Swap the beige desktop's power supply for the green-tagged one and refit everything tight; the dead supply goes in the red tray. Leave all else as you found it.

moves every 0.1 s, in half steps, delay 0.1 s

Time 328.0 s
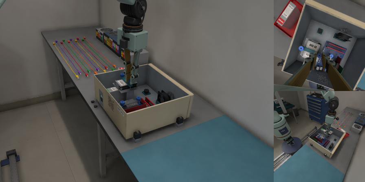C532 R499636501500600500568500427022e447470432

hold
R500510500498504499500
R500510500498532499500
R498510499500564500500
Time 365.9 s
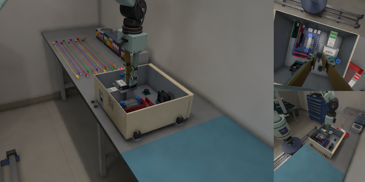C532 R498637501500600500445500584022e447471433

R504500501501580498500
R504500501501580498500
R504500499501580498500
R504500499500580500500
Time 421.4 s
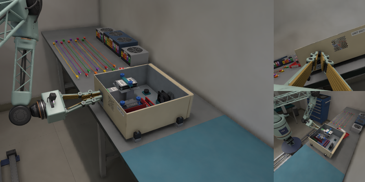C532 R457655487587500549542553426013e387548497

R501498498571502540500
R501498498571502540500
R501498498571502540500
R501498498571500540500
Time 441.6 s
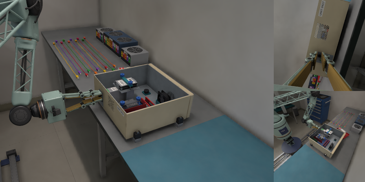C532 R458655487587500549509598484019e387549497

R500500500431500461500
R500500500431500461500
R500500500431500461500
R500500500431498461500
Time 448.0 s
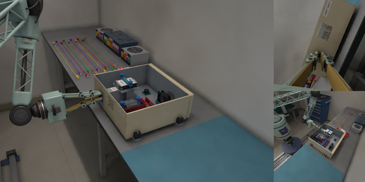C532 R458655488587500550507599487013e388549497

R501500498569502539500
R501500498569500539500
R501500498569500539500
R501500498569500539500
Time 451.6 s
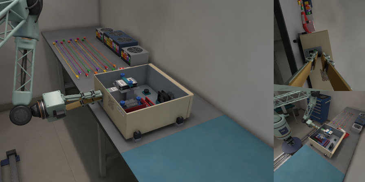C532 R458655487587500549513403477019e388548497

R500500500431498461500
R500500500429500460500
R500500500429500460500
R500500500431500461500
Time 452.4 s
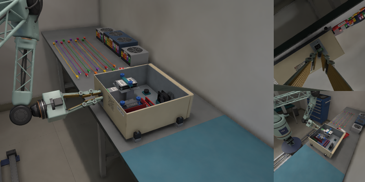C532 R458655487587500549461441571019e388548497

R500500500431498461500
R500500500431498461500
R500500500429500460500
R500500500435500462489
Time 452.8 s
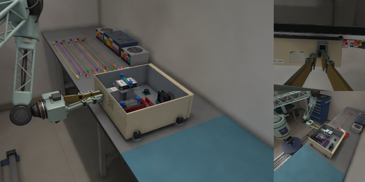C532 R458655487587500549451498587019e388548497

R500500500479500486500
R500500500536500519500
R500500500565500538500
R501500498572500542500
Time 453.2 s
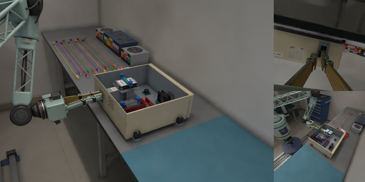C532 R458655488587500549451500587013e388549497

R501500498572500542500
R501500498572500542500
R501500498573500540500
R501500498573502540500
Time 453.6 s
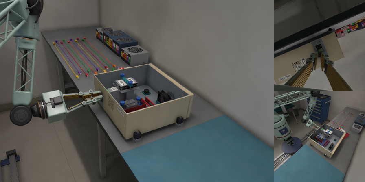C532 R458655488587501550460442571013e388548497

R500500500572502542500
R501500498572500542500
R501500498573500540500
R501500498571500540500
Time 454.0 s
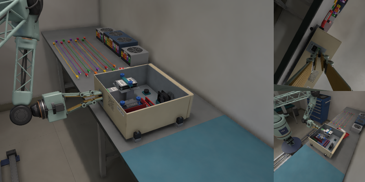C532 R458655488587500550485405527013e388548497

R501498498570502542500
R500498500572500542500
R498500499573502540500
R501500498571500538500
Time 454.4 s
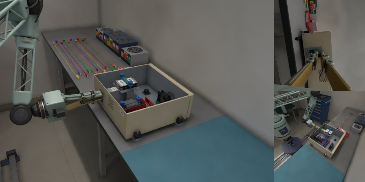C532 R458655488587501549516405474013e388548497

R501498498571500540500
R501498498572500542500
R498498499572502542500
R499498497573502540500
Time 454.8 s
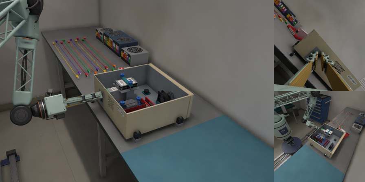C532 R458655488587501549540440430013e388548497

R499498497571500540500
R499498497571500540500
R499498497573502540500
R499498497573502540500
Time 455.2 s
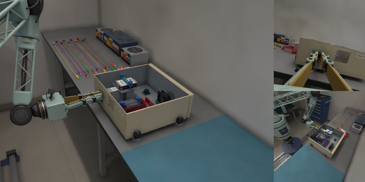C532 R458655488587501549549498413013e388548497

R499498497571500540500
R499498497571500540500
R499498497573502540500
R499498497573502540500
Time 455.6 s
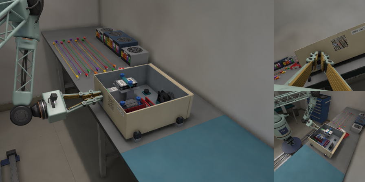C532 R458655488587500549541557428013e388548497

R499498497573500540500
R499498497571500540500
R499498497571502540500
R499498497572502542500
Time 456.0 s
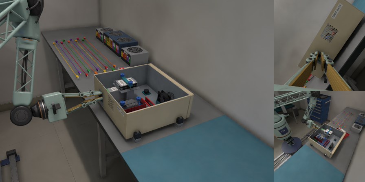C532 R458655488587500549517594470013e388549497

R499498497572500542500
R499498497571500540500
R499500497571502540500
R499500497573502540500
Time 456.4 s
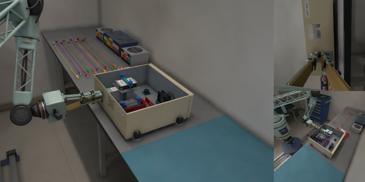C532 R458655488587500549486596524013e388548497

R499500497558500533500
R499500497530500517500
hold
hold
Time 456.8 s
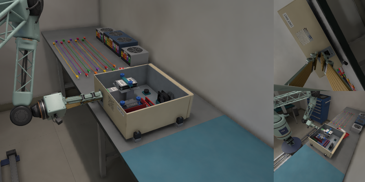C532 R458655488587500549469578554013e388549497

R499498497470500483510
R498498499438500465506
R498498499425500459500
R500500500428500458500
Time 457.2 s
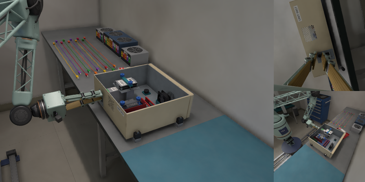C532 R458655487587500549483594529022e388548497

R500500500428500458500
R500500500427500460500
R500500500429500460500
R500500500429500460500
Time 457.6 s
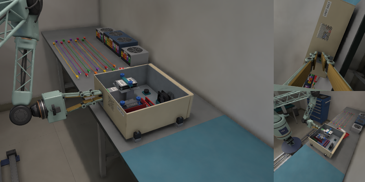C532 R458655487587500549514596475019e388548497

R500500500428500458500
R500500500428500458500
R502502501427500460500
R500500500429500460500
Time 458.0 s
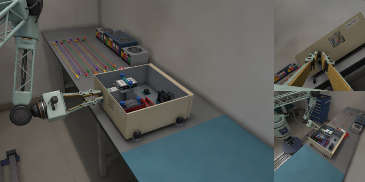C532 R458655487587500549539561431019e388549497

R500498500429498460500
R500500500427498460500
R500500500427500460500
R500500500430500458500
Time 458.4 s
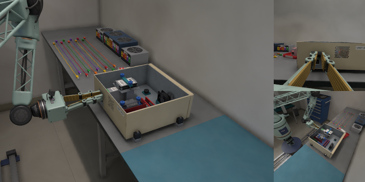C532 R458655487587501549549503413019e388548497

R500500500430500458500
R500500500427500460500
R498500499427500460500
R500500500429500460500
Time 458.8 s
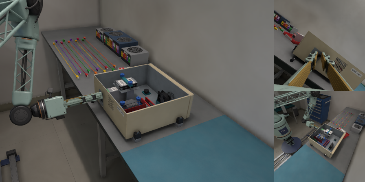C532 R458655487587500549541444428019e388548497

R500500500429498460500
R500498500429498460489
R500500500467500480500
R500502500523500512500
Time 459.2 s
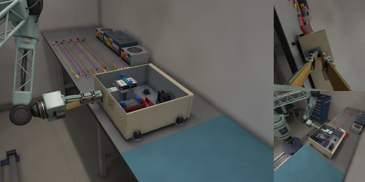C532 R458655487587500549519408466019e388548497

R500500500562500535500
R500498500572500542500
R500498500574500543500
R501498498573500540500
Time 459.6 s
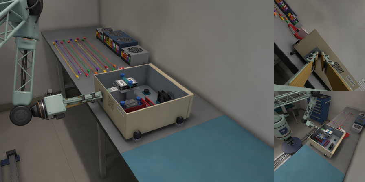C532 R458655488587501549539437433013e388549497

R501500498573502540500
R501500498573502540500
R501500498567500538500
R501498498548500527500
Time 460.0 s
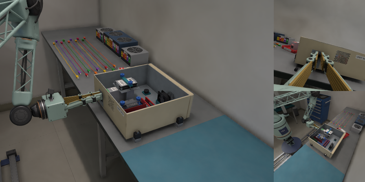C532 R458655488587500549549494413013e388549497

R501498498532500518500
R501500498525502513500
R501500498523502512500
R500500500523500514500
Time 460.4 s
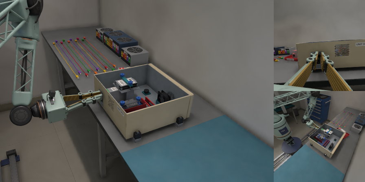C532 R458655487587500549548522415013e388549497

R501500498523500514500
R501500498523500512500
R500500500525502513500
R500502500524500515500
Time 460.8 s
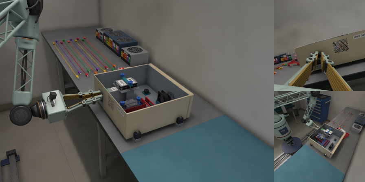C532 R458655487587500549545541421013e388548497

R500500500524500515500
R500500500523500514500
R500500500523502512500
R500500500525500513500
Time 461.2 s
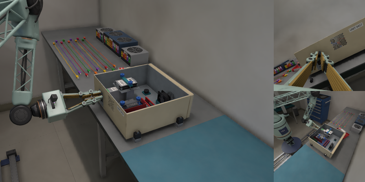C532 R458655487587501549539559429013e388548497

R500500500525498513500
R500500500523500514500
R500500500523502514500
R500500500530502517500
